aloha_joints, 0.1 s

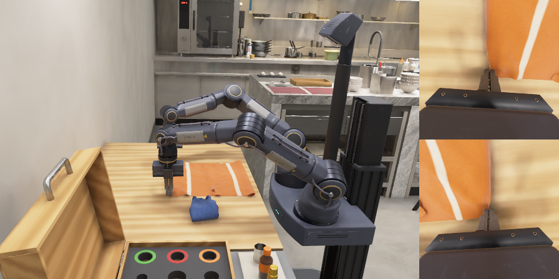R joints 12 53 31 60 -44 80 -69, 607 -219 863, -3 0 -100, 100 -1 -3, 2. L joints -8 58 18 56 -34 78 -60, 602 68 863, -3 -1 -100, -100 1 3, 2. Torso joints 425. Base. Camera 556 1242 1485, -8 -94 -33, -100 7 3
[-0.145, 1.018, 0.321, 0.980, -0.599, 1.368, -1.053, 0.02, 0.216, 0.924, 0.538, 1.052, -0.776, 1.403, -1.210, 0.02, 0.425, 0.000, 0.000, 0.000]

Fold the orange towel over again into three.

[-0.144, 1.021, 0.320, 0.985, -0.599, 1.366, -1.053, 0.00, 0.218, 0.927, 0.536, 1.056, -0.776, 1.401, -1.209, 0.00, 0.424, 0.000, 0.000, 0.000]
